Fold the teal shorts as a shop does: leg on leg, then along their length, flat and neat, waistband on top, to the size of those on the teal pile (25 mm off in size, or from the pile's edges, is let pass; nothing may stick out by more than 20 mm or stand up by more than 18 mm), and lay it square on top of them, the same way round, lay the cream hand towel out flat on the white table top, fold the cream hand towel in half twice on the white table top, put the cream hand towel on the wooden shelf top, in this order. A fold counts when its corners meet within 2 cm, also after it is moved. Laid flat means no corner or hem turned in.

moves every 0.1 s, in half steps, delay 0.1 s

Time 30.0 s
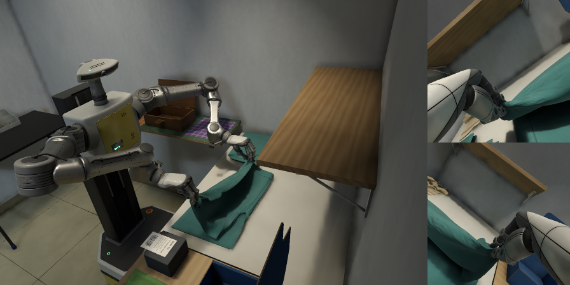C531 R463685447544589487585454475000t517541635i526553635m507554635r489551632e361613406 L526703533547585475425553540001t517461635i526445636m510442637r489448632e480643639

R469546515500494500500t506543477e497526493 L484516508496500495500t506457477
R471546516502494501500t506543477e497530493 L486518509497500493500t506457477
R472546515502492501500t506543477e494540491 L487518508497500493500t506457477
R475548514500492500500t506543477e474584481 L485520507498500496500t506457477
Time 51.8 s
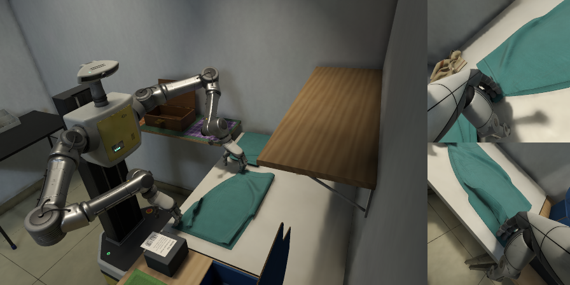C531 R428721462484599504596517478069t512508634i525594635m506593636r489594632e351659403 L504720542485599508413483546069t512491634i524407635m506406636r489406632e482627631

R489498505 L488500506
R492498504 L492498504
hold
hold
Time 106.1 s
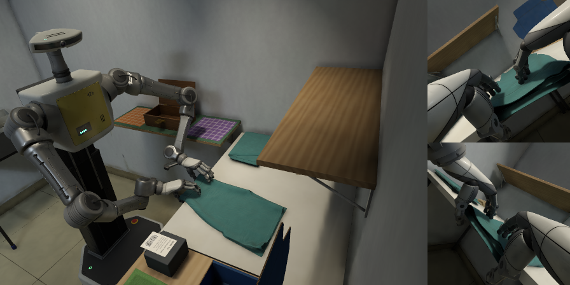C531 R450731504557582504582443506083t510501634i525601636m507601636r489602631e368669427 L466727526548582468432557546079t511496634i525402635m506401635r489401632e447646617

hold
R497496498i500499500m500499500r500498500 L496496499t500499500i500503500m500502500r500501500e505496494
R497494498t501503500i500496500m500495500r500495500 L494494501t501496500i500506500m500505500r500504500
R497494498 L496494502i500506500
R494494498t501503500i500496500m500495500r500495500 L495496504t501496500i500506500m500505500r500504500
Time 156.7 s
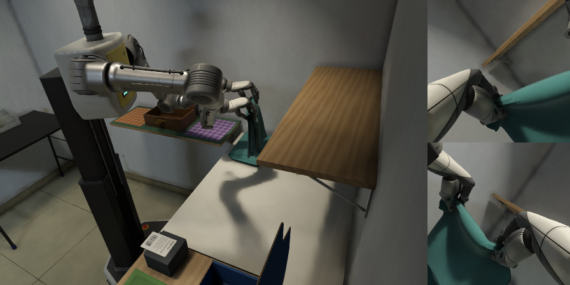C531 R531647538551584517582447521003t516536635i525554636m506556638r489555633e485572448 L541647582552585502415552500003t516463635i526445636m505444638r489448631e420652617

R536506519500508503500t506545478e504508532 L548504515502510501500t507454477
R535504520502508501500t506545478e502512531 L548504515502510501500t507454477
R533504519502510501500t506545478e503510534 L547504517500508503500t507454477
R534504517500510503500t506545478 L547504514500508503500t507454477
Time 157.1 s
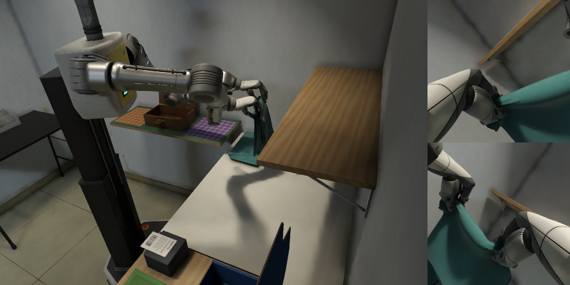C531 R539649542550585515584448516003t516536635i525554636m506556638r489555633e486574454 L553649585551586499414551507003t516463635i526445636m505444638r489448631e428646622

R536504519500508503500t506545478 L548504515502508501500t507454477
R536504519502508501500t506545478 L548502515502508501500t507454477
R533504519502508501500t506545478e499514536 L548502515500508503500t507454477
R534504517500508503500t506545477e499510539 L548502515499510502500t507454477
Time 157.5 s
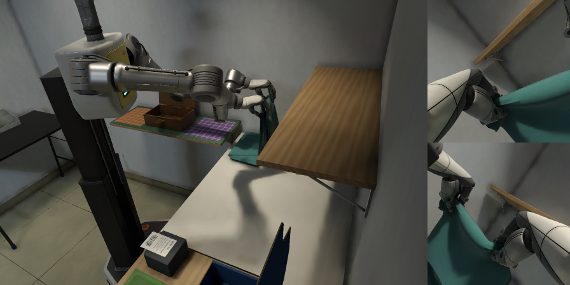C531 R548651547549586512586450509003t516536635i525554636m507556638r489555633e486576461 L564651589549587497414549512003t516463635i526445636m505444638r489448631e436640625

R536504519500508503500t506545477e498512540 L547504517500510503500t507454477
R536506519502510501500t506545478e495518541 L547504517500508503500t507454477
R534504517502510501500t506545478e496518544 L548502515500508503500t507454477
R531504515500508503500t506545478 L545504513502508501500t507454477
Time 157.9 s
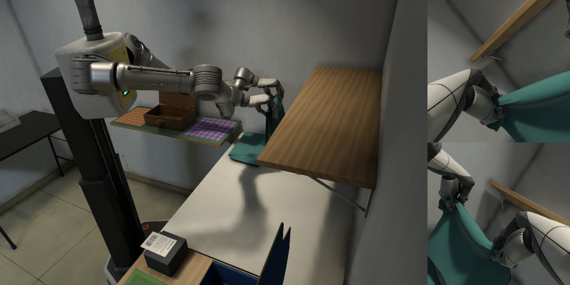C531 R556653551548587509588452503003t516536635i525554636m507556638r489555633e486579470 L575653593546588494413547518003t516463635i526445636m505444638r489448631e445632627

R528502515500506503500t506545477 L539502511502508501500t507454477
R522500511502506501500t506545477 L530500509t507454477
R515500506t506545477 L520498507500504500500t507454477
R506500502500502500500t506545477 L509496504t507454477
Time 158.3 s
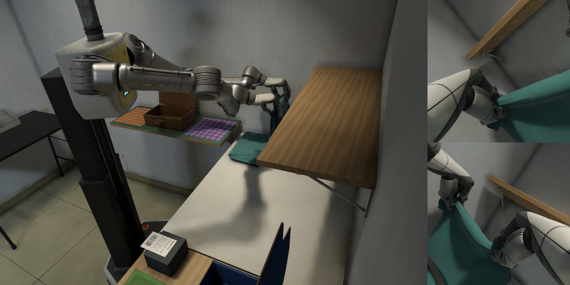C531 R562654555546588507589454499003t516536635i525554636m507556638r489555633e485581477 L583654595545589492414545522003t516463635i526445636m505444638r489449631e453625628

Rt506545477 L502494501t507454477
Rt506545478 Lt507454477
Rt506545478 Lt507454477
Rt506545477 Lt507454477
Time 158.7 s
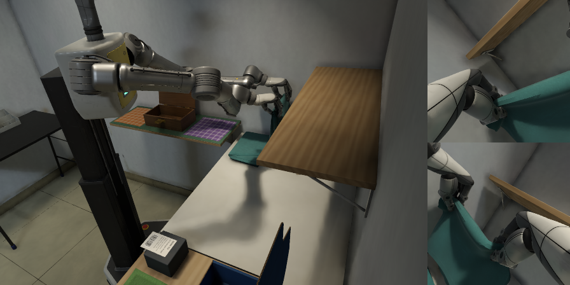C531 R563654555546588507589454498003t516536635i525554636m507556638r489555633e484582478 L584654596545589492414546523003t516463635i526445636m505444638r489449631e454623628

Rt506545477 Lt507454477
Rt506545477 Lt507454477
Rt506545477 Lt507454477
Rt506545477 Lt507454477
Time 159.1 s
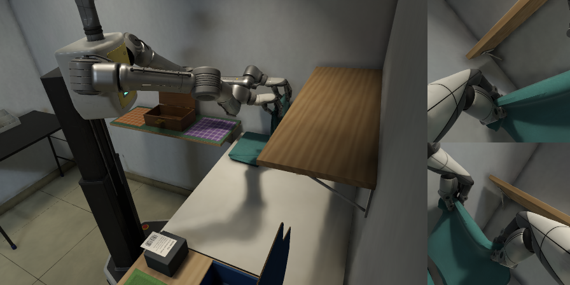C531 R563654555546588507589454498003t516536635i525554636m507556638r489555633e484582478 L584654596545589492414546523003t516463635i526445636m505444638r489449631e454624628

Rt506545477 Lt507454477
Rt506545477 Lt507454477
Rt506545477 Lt507454477
Rt506545478 Lt507454477
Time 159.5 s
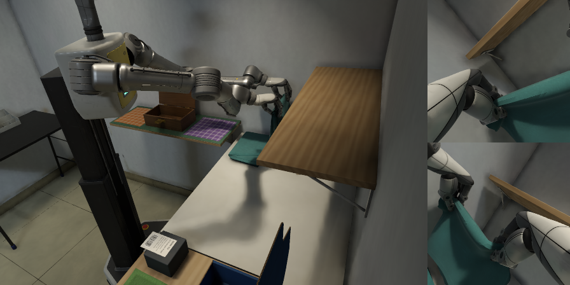C531 R563654555546588507589454498003t516536635i525554636m507556638r489555633e484582478 L584654596545589492414546523003t516463635i526445636m505444638r489449631e454624628

Rt506545478 Lt507454477
Rt506545477 L497496498t507454477
Rt506545477 Lt507454477
Rt506545477 Lt507454477
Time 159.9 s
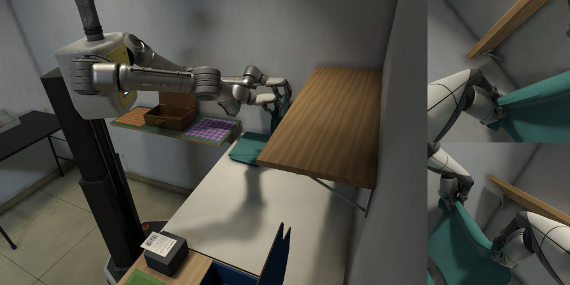C531 R563654555546588507589454498003t516536635i525554636m507556638r489555633e484582478 L584654596545589492414546523003t516463635i526445636m505444638r489449631e454624628

Rt506545477 Lt507454477
Rt506545477 Lt507454477
Rt506545477 Lt507454477
Rt506545477 Lt507454477
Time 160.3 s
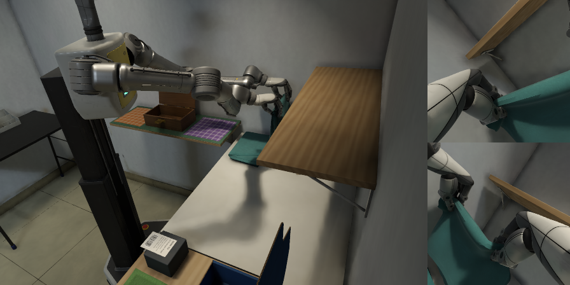C531 R563654555546588507589454498003t516536635i525554636m507556638r489555633e484582478 L584654596545589492414546523003t516463635i526445636m505444638r489449631e454624628

Rt506545477 Lt507454477
Rt506545477 Lt507454477
Rt506545477 Lt507454477
Rt506545477 Lt507454477
Rt506545477 Lt507454477
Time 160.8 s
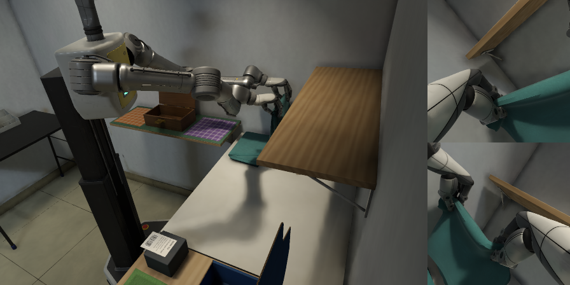C531 R563654555546588507589454498003t516536635i525554636m507556638r489555633e484582478 L584654596545589492414546523003t516463635i526445636m505444638r489449631e454624628

Rt506545477 Lt507454477
Rt506545477 Lt507454477
Rt506545477 Lt507454477
Rt506545477 Lt507454477
Rt506545477 Lt507454477
Rt506545477 Lt507454477
Rt506545477 Lt507454477
Rt506545477 Lt507454477
Rt506545477 Lt507454477
R497498498t506545477 L497498498t507454477
R495504496t506545477 L495502496t507454477
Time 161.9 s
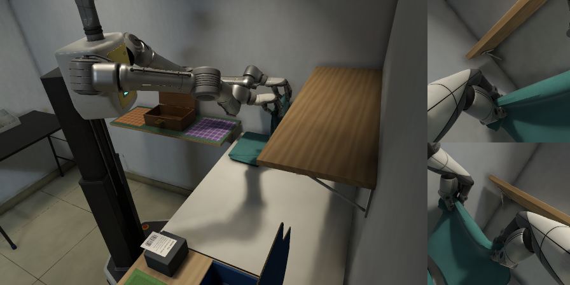C531 R563654555546588507589454498003t516536635i525554636m507556638r489555633e484582478 L584654596545589492414546523003t516463635i526445636m505444638r489449631e454624628

R494510495t506545477 L495508496t507454477
R492514494t506545477 L494514495t507454477
R492518494t506545477 L492520494t507454477
R489524495t506545477e495518514 L491522496t507454477
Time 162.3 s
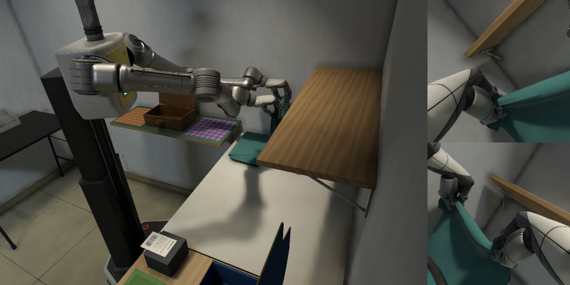C531 R563657555546588507589454498003t516536635i525554636m507556638r489555633e484584478 L584657596545589492414545523003t516463635i526445636m505444638r489449631e454625627

R488526496t506545477 L488524499t507454477
R488524499t506545477 L487524501t507454477
R486524502t506545477 L486524502t507454477
R483522503t506545477 L485520504t507454477
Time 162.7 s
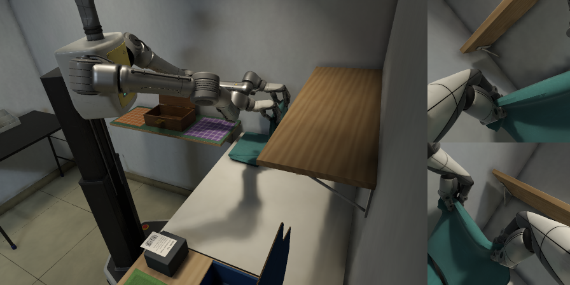C531 R561662555546588507589454498003t516536635i525554636m507556638r489555633e483588479 L582663596545589492414545523003t516463635i526445636m505444638r489449631e452627625

R481522506t506545477 L481522506t507454477
R481522506t506545477 L480520508t507454477
R478520506t506545477 L480518508t507454477
R478520506t506545477 L480520508t507454477
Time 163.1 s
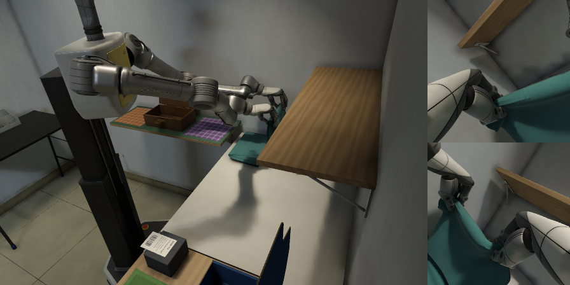C531 R558668556546588507589454498003t516536635i525554636m507556638r489555633e481592481 L579668597545589492414546523003t516463635i526445636m505444638r489449631e449630626

R478520506t506545477e493516517 L480520508t507454477
R479520505t506545477e493514517 L480520508t507454477
R481518506t506545477 L480520508500500503500t507454477
R480518508t506545478 L480518508t507454477
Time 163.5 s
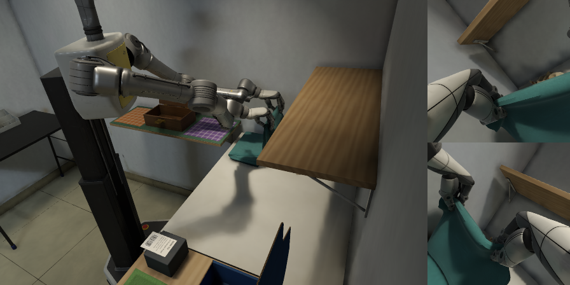C531 R554673558546588507589453498003t516536635i525554636m507556638r489555633e479596483 L575673599545589492414546523003t516463635i526445636m505444638r489449631e445633627

R478520506500500503500t506545477 L478518506t507454477
R478520506t506545477 L477520508502500501500t507454477
R478518506502500501500t506545477 L478518506t507454477
R478518506502500501500t506545477 L480518508502500501500t507454477
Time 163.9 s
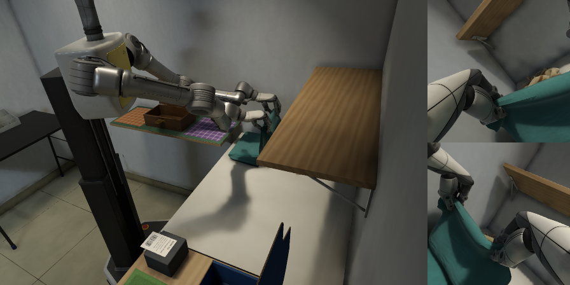C531 R550678560545589507589455498003t516536635i525554636m507556638r489555633e478599485 L571678601544590492413544523003t516463635i526445636m505444638r489449631e441635628

R478518506t506545477 L479518509500500503500t507454477
R477518508500500503500t506545477 L479516509t507454477
R477518508t506545477 L477516508502502501500t507454477
R477518508502500504500t506545477e489512515 L477518508503502502500t507454477
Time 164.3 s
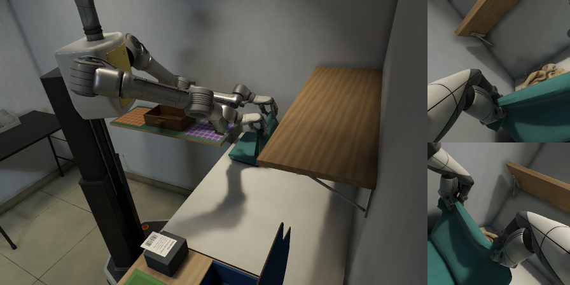C531 R546682562544589508590456498003t516536635i525554636m507556638r489555633e476603487 L567682603543590493413543523003t516463635i526445636m505444638r489449631e438636629

R477516508t506545477e491510516 L477516508502500504500t507454477
R477516508t506545477e488518513 L477516508t507454477
R475516507500500503500t506545477e485528504 L477516508500500503500t507454477
R478512506502500504500t506545477e484528501 L480512508500500503500t507454477
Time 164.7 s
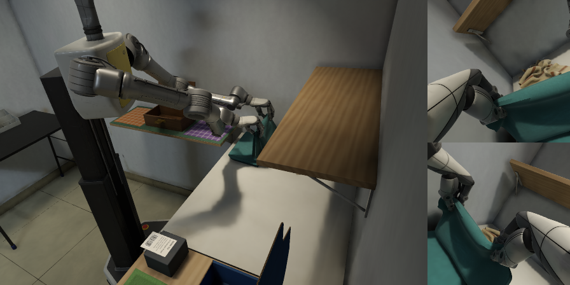C531 R542687565543590509590457498003t516536635i525554636m507556638r489555633e474606489 L562687606541591494412541524003t516463635i526445636m505444638r489449631e434638631

R482508504t506545477e486524502 L483508507t507454477
R486506502t506545477e488522503 L486506505502500501500t507454477
R490504503t506545477e489518505 L490504503t507454477
R493502500502500501500t506545477 Lt507454477
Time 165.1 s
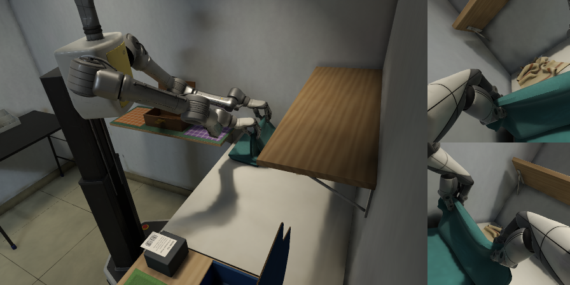C531 R538689566541591509591459497003t516536635i525554636m507556638r489555633e471611488 L559689607540592494412540524003t516463635i526445636m505444638r489449631e432638632

R497498498t506545477 Lt507454477
Rt506545477 Lt507454477
Rt506545477 L497496498t507454477
R497496498t506545477 Lt507454477
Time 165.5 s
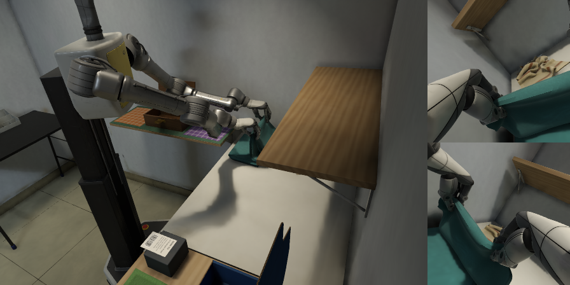C531 R538690567541591510591459497003t516535635i525554636m507556638r489555633e471612488 L559690608539592495411540524003t516463635i526445636m505444638r489449631e431638632

Rt506545477 Lt507454477
Rt506545477 Lt507454477
Rt506545477 Lt507454477
R494498498t506545477 L496496499t507454477
R490498500t506545477e492514501 L492498501500500503500t507454477
R485500504t506545477e486522502 L486500505t507454477
R481502506500500503500t506545477e486522502 L483502507502500501500t507454477
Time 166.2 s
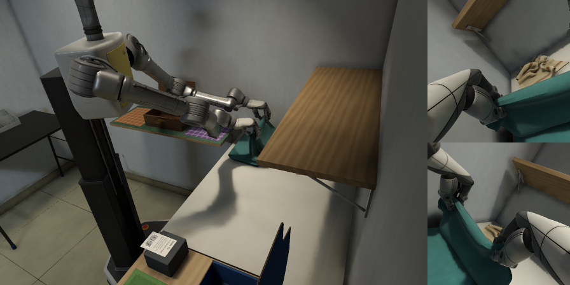C531 R537690567541591510591459497003t516536635i525554636m507556638r489554633e470613488 L558690608539592495411539524003t516463635i526445636m505444638r489449631e431638633

R480504508502500504500t506545477e486520505 L480502508502500501500t507454477
R479504509t506545477e486520505 L477504508502500504500t507454477
R477506508502500501500t506545477e485520507 L477506508t507454477
R477506508502500501500t506545477e485518507 L479506509500502503500t507454477
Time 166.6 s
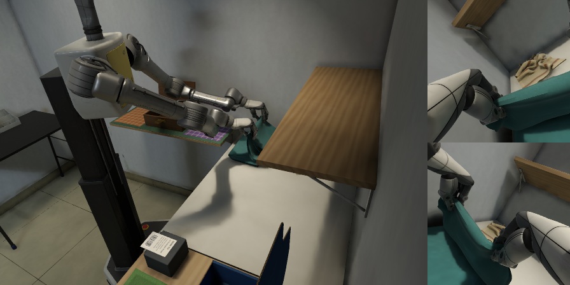C531 R533691569539591511592461497003t516535635i525554636m507556638r489554633e467617488 L554691610537593496410537525003t516463635i526445636m505444638r489449631e428638635

R478508506502500504500t506545477e487514508 L479504509500502503500t507454477
R480508508t506545477 L479508509502500504500t507454477
R480508508502500504500t506545477 L479508509t507454477
R478508506t506545477 L479506509503500502500t507454477
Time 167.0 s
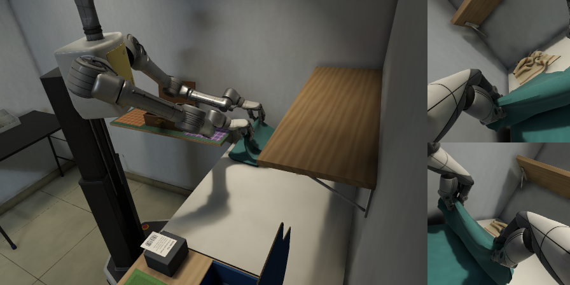C531 R529693571537592511593463496003t516535635i525554636m507556638r489554633e465620488 L550693612535594496410535525003t516464635i526445636m505444638r489449631e425638637

R477508508t506545477 L479508509t507454477
R479508509502500501500t506545477 L481510509500500503500t507454477
R480510508502500504500t506545477 L481510509500500503500t507454477
R481512506502500504500t506545477 L480510508502500504500t507454477
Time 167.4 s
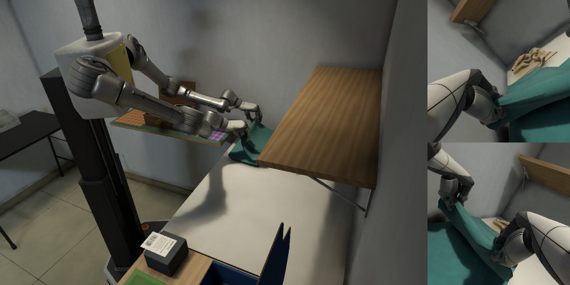C531 R525696574536593512593464496003t516535635i525554636m507556638r489554633e463622490 L546696614534594498409533526003t516464635i526445636m505444638r489449631e422638639

R481512506t506545477 L481510506t507454477
R481512506502500501500t506545477 L483512507500500503500t507454477
R484510506502500504500t506545477 L483510507500500503500t507454477
R486510505t506545477 L485508507503500502500t507454477
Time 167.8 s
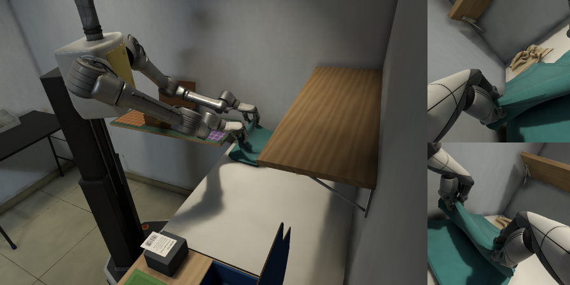C531 R521699576534593513594466495003t516535635i525554636m507556638r489554633e461624491 L542699616532595498409531526003t516464635i526445636m505444638r489449631e420638640

R489506502t506545477 L489506505t507454477
R490504500t506545477 L492504501t507454477
Rt506545477 L496500499499500502500t507454477
Rt506545477 Lt507454477
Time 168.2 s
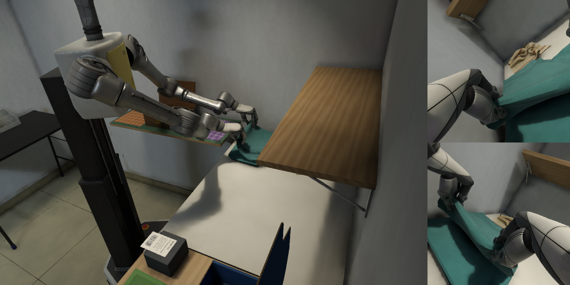C531 R519701577533593514595468495003t516535635i525554636m507556638r489554633e459625492 L540701618531595500408530526003t516464635i526445636m505444638r489449631e418639640

Rt506545477 Lt507454477
Rt506545477 Lt507454477
Rt506545477 Lt507454477
Rt506545477 Lt507454477
R497498498t506545477 L496498499t507454477
R496500499t506545477 L494500501t507454477
R492504501502500501500t506545477 L492502501502500501500t507454477
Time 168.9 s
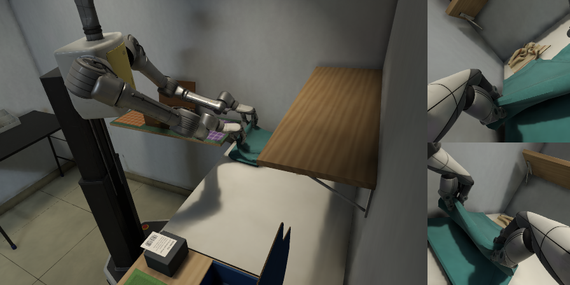C531 R519701577533593514594468495003t516535635i525554636m507556638r489554633e459625493 L540701618530595499408529526003t516464635i526445636m505444638r489449631e418638640

R489506502t506545477 L489506502t507454477
R486508502500500503500t506545477e496500509 L488508503t507454477
R485510504500500503500t506545477e493500513 L486512505500500503500t507454477
R486512505502500504500t506545477e491504513 L486512505502500504500t507454477
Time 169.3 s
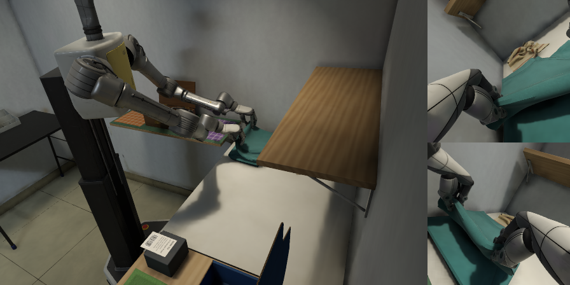C531 R517703578532594514595469495003t516535635i525554636m507556638r489554633e458626494 L538703619530595500408529526003t516464635i526445636m505444638r489449631e417639640

R488514503t506545477 L486512505t507454477
R486516502502500504500t506545477 L488514503502500504500t507454477
R486516502t506545477 L489514502t507454477
R487514501502500504500t506545477 L489514502502500504500t507454477
